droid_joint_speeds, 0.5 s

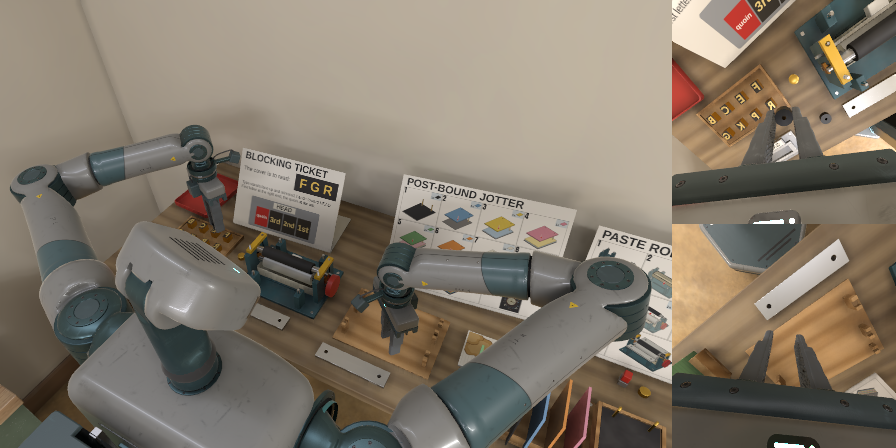R joints 103 36 -109 133 -91 74 -40, 436 -136 86, 1 0 -100, 70 71 1, 34. L joints 92 68 -87 111 -88 95 16, 533 421 139, -1 1 -100, -45 -89 -1, 26. Torso joints 671. Base. Camera -123 -306 992, 64 35 -68, 46 -89 -2

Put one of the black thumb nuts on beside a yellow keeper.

[0.00, -0.01, 0.00, 0.00, 0.01, 0.00, 0.01, 0.73, 0.05, -0.28, -0.08, 0.19, 0.02, -0.06, 1.19, 0.87, 0.000, 0.000, 0.000, 0.000]
